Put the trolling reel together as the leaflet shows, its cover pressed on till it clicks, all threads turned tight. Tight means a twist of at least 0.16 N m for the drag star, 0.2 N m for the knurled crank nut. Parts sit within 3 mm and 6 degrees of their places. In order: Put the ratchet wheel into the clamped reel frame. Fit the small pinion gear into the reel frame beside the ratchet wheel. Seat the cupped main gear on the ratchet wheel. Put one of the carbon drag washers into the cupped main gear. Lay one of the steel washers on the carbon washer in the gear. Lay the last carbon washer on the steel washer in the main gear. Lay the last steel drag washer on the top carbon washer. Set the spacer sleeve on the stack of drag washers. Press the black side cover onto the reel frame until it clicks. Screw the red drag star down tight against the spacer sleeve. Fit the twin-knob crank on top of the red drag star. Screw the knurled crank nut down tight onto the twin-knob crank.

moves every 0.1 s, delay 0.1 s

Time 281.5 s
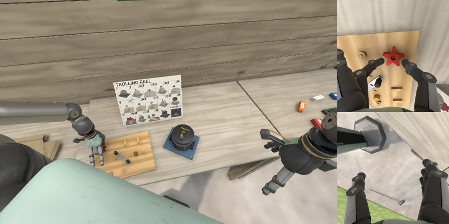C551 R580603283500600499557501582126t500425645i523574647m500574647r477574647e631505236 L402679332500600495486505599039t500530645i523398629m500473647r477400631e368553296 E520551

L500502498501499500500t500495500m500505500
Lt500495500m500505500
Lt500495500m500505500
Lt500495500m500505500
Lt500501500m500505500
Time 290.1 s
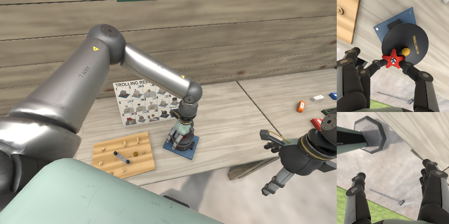C551 R580604283499600499557501582126t500425645i523574647m500574647r477574647e630506236 L516650337498600501579501562023t500522645i523421644m500482646r477421644e457537344 E520551

L497501495499500499500t500501500m500498500
L498501493
L497500492t500502499m500497500
L497500491t500505499i500493496m500492500r500492496
L497500490t500509499i500485492m500487500r500485491
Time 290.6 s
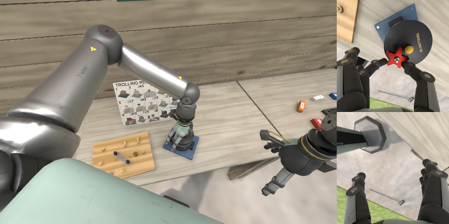C551 R580604283499600499557501582126t500425645i523574647m500574647r477574647e630506235 L516650335500600500579500561031t500527645i523420644m500479646r477421644e455538344 E520551

L495500487500497500500t500512500i500484490m500488501r500484490
L493499485500494500500t500511500i500486490m500492500r500485490
L491499485500491500500t500508500i500492493r500489492
L488499486500490500500i500491492m500499500
L484499490500489500500t500501500
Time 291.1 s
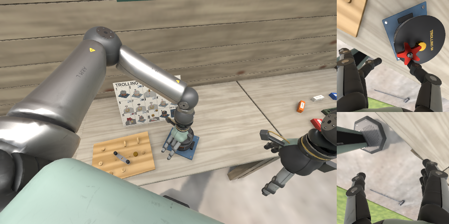C551 R580604283499600499557501582126t500425645i523574647m500574647r477574647e630506236 L513651328500600500573500569059t500543645i523404635m500466646r477400631e454539344 E520551

L481499495500487500500t500497500i500493494r500498498
L480500504500485501500t500495500i500496496
L482500514501485501500t500495500i500496496
L490500521501485500500t500498500i500498498
L500500523500485500500i500496496
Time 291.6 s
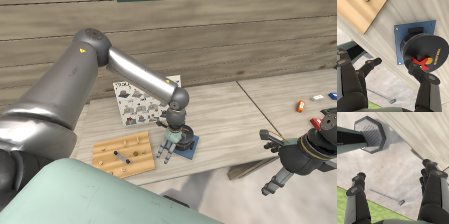C551 R580604284500600500557501582126t500425645i523574647m500574647r477574647e631506237 L505650329499600500555500584053t500536644i523400632m500466647r477398629e446540345 E520551

L511500520500485500500t500501501i500496496
L519500515500486500500t500502501
L524499506500486500500
L526499498500486500500t500502501e524502499
L524499490500486500500t500502500
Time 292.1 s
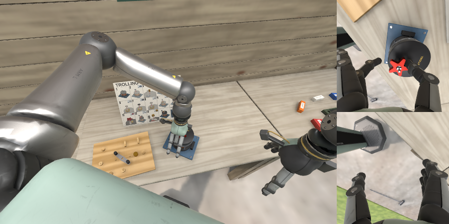C551 R580604283500600499557501582126t500425645i523574647m500574647r477574647e631506236 L513651336499600500530501595053t500536645i523400632m500466647r477398629e449542345 E520551

L519499484501487500500
L511499479500487499500
L504499477500487499500
L494499479500487500500t500497500
L488499484500486500500
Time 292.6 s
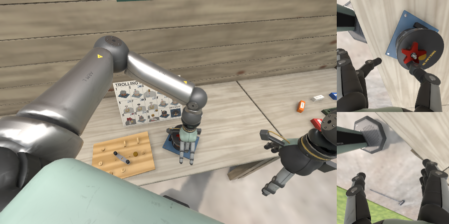C551 R580604283499600499557501582126t500425645i523574647m500574647r477574647e630506236 L520650327500600500505500600057t500540645i523400632m500466647r477398629e458544344 E520551

L482500492500486500500t500496500
L479501500500486500500t500497500
L481500510500486501500
L486500517500486501500
L495500521500486500500
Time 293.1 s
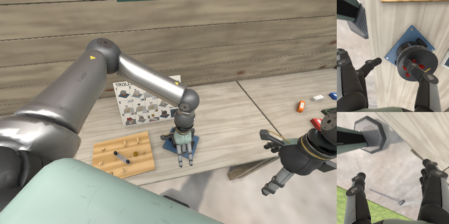C551 R580604283500600500557501582126t500425645i523574647m500574647r477574647e631506236 L513650327499600500479500598050t500534645i523400632m500466647r477398629e452546345 E520551

L504500523500486500500t500503500
L513499520500487500500t500504500
L520499515500487500500e517500499
L524499507500487500500t500503500
L524499500500487499500t500502500
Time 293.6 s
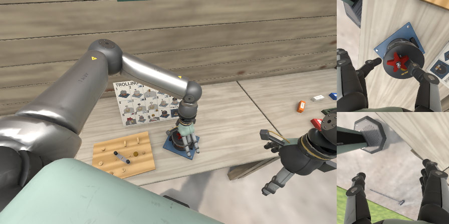C551 R580604283500600499557501582126t500425645i523574647m500574647r477574647e631505236 L518651337499600500454500589054t500537645i523400632m500466647r477398629e453547345 E520551

L520499493500488499500
L514499490500490500500
L509499489501492500500t500498500
L504499491500494500500t500497500
L501499494t500496500
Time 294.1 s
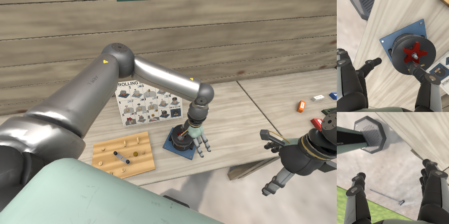C551 R580604283500600499557501582126t500425645i523574647m500574647r477574647e630505235 L527650333500600500438500578057t500540645i523400632m500466647r477398629e461549343 E520551

Lt500496499
Lt500495499
L498500499
hold
Lt500497500
